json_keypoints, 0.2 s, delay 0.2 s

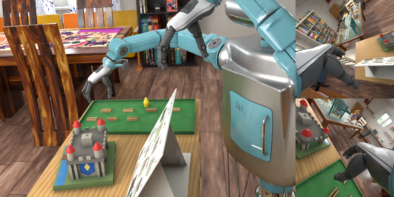R 475 -527 161, 3 1 -100, 99 -16 3, 68, tips 15 5 124, 24 88 125, 6 88 125. L 433 99 475, 0 0 -100, -100 0 0, 96, tips 15 12 123, 21 -106 124, 4 -106 125. Base. Camera 859 812 734, -38 -84 -40, -89 44 -8
{"right": {"points": [471.6, -527.6, 281.1, 431.9, -519.5, 159.9, 518.7, -533.7, 162.5], "thumb": [15.0, 5.1, 124.4], "index": [23.6, 87.9, 125.5], "middle": [6.3, 88.3, 125.2]}, "left": {"points": [433.6, 98.5, 594.5, 375.3, 98.5, 474.7, 491.3, 98.5, 474.4], "thumb": [15.2, 12.0, 123.1], "index": [21.2, -105.7, 124.2], "middle": [4.1, -106.2, 125.3]}, "base": [0.0, 0.0, 0.000]}

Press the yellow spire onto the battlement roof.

{"right": {"points": [365.8, -589.9, 280.9, 323.3, -588.6, 160.3, 411.5, -589.2, 161.5], "thumb": [15.1, 5.2, 124.5], "index": [23.3, 88.2, 125.5], "middle": [6.3, 88.6, 125.2]}, "left": {"points": [433.6, 98.5, 594.5, 375.4, 98.6, 474.6, 491.4, 98.6, 474.4]}, "base": [-0.1, -0.1, 0.000]}
